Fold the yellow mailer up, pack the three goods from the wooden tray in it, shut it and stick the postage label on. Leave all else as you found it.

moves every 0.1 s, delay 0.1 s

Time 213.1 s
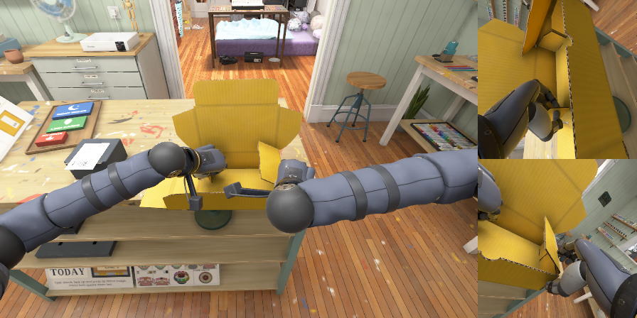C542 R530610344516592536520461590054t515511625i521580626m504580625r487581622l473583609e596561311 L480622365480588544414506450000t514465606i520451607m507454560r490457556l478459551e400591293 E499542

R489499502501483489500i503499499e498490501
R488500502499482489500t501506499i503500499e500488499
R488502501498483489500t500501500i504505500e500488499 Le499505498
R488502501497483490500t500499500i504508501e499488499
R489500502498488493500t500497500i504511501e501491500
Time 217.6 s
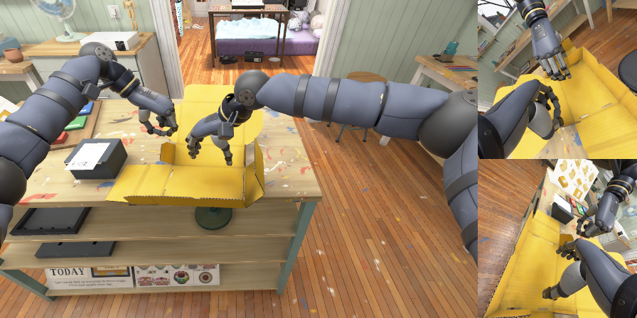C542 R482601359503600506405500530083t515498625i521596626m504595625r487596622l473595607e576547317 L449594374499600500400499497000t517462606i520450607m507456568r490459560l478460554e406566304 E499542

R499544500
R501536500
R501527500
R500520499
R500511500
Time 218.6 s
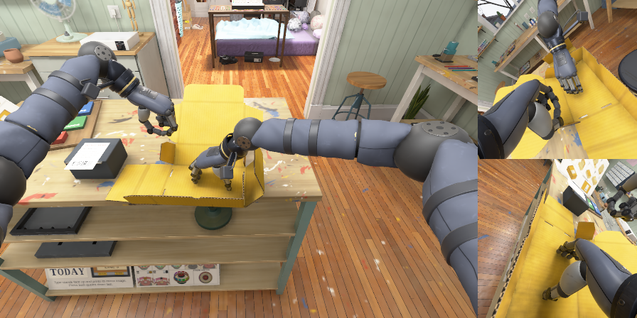C542 R481623359501600507405499530085t514496624i521597626m504596625r487597622l472598606e574558318 L449593374499600500400499497000t517462606i520450607m507456568r490459560l478460554e406566305 E499542

L500500501
L500499500
Rt502502500
L499500501
Rm501502501
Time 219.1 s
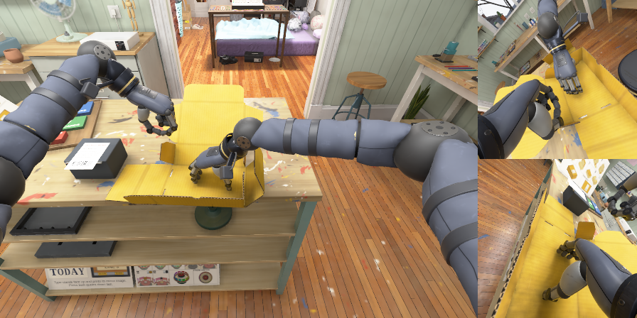C542 R481623359501600507405499530086t514496624i521597625m504596625r487597622l472598606e574558318 L449593374499600500400499497000t517462606i520450607m507456568r490459560l478460554e406566305 E499542

Rt502502501i500500501
Lt501499500i499499501
Rt502503501 Lt501504507i498490511m499501510r500502504l501501501
Lt500522517i497469520m498494533r500503524l503504512
Rm500503501 Lt498539517i500456516m497468551r498482552l501498537
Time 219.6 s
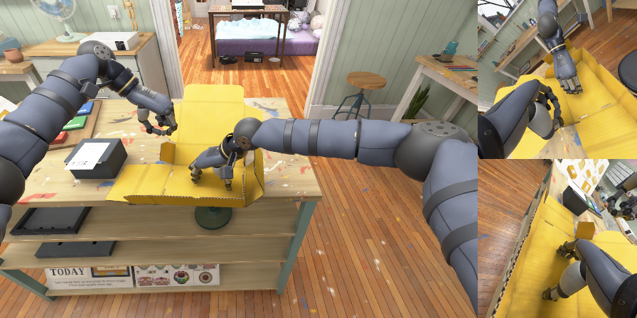C542 R481623359501600507405499530086t515496624i521597626m504596625r487597622l472598606e574558318 L449593374499600500400499497000t517462608i519448610m507457570r490459561l478460555e406566305 E499542

Rt503503501 Lt499540510i503460505m498445544r495445556l496468551
Ri500499500 Lt500527502m499450523r498433535l490439537
Lt499513498i502491499r500458511l492444513
Lt499506498m500486500r501483498l498469496
Li500497500m500491500r500492498l501489495
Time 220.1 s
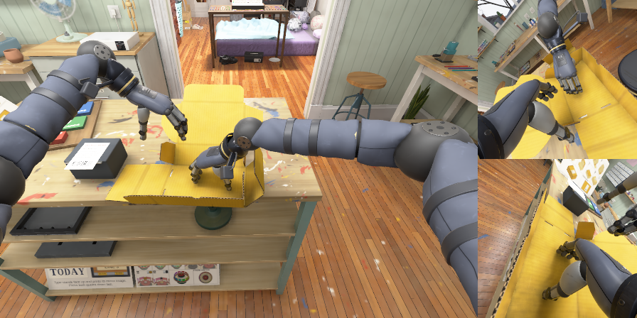C542 R481623359501600507404499530085t515497625i521596626m504597625r487597622l472598606e574558318 L449593374499600500400499497094t516509624i521398625m504402626r487401624l472410609e406566305 E499542

R501509499499500499500 Lt499497501i500501500m500501500r500496498l501498499
R504511499 L504501501t499488501i500512501m500511500r500507499l500510504
R508513499499499499500 L509501501499499500500t500485501i500510500r500512500l500511504
R514513499t503502500 L513502500i500507499m500511500r500512500l500511503
R520514499499499500500t502500500m500502500 L514502501498499500500t500491500i500507499m500511500r500512500l500510500
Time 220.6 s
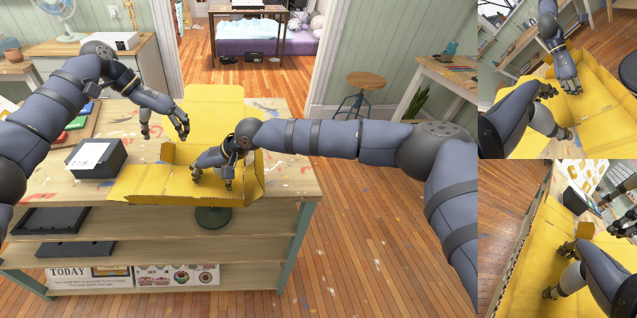C542 R482623359502600508404499529084t515499625i521596626m504599626r487597622l472598606e575558318 L451593374499600500400499496079t515500625i521407626m504405626r487403621l473410609e407566305 E499542

R524514499499498500500t500499500i500498500m500498500 L515502501t500488500i500511500m500512500r500512500l500503500
R527515499t498490499i500501500m500497499e520505494 L516501501498499500500t500489500i500511500m500511500r500512500l500503500
R526514499499498501500t498489499i500501500m500496500 L515501501t500497500i500504500m500505500r500505500l500502500
R526515499t496483498 L514501501499499500500t500498500i500505500m500504500r500504500
R525515499500498501500t496483497 L515502501498499500500i500501500m500501500
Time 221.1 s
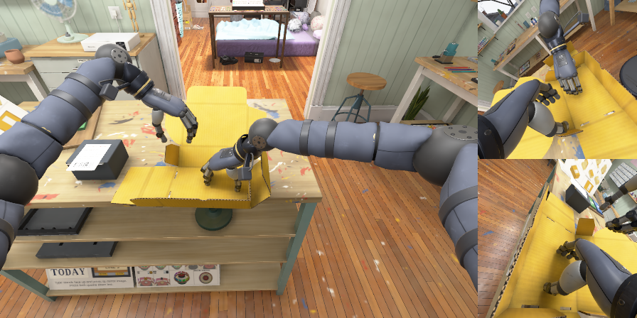C542 R491625359502600507404500527075t517508626i521597626m504598625r487597622l472598606e583559316 L458594374500600497400500495051t515486625i521419626m504421626r487420622l473419610e410567307 E499542

R526514499500498501500t497482497 L515501501t500489498i500506499m500504499
R526514499499498501500t497484497 L515501501499499500500t500498500i500502500m500501500
R526512499499498500500m499494501 L515501501499499500500
R525512498t500496499i500495501m499492501 L514501501498499500500m500499500
R524511498499499498500t501500500m499490502 L513501501
